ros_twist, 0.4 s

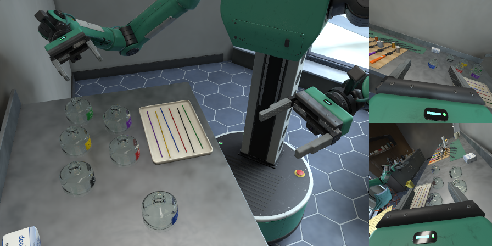R 583 -348 169, 41 89 -19, 84 -45 -30, 89. L 596 197 188, 83 -54 -16, -54 -84 6, 102. Camera 1110 282 610, -66 -40 -63, -51 86 0

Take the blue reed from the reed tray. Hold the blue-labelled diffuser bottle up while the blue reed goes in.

right_twist: {linear: {x: -0.025, y: 0.222, z: -0.069}, angular: {x: -0.58, y: 0.17, z: -0.08}}
right_gripper: {position: 0.010}
left_twist: {linear: {x: 0.110, y: -0.127, z: -0.063}, angular: {x: 0.28, y: 0.34, z: 0.02}}
left_gripper: {position: 0.102}
